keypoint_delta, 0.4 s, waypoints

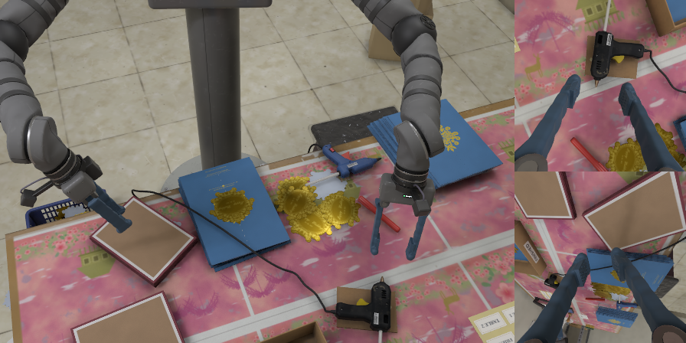R -270 922 606, 43 90 -4, -46 26 85, 32. L 295 966 565, -6 92 -40, -99 1 17, 57. Camera 1109, 1 78 62, 100 -1 0

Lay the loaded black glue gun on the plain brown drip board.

R500500500500500500500500500 L501492503500499500499500500
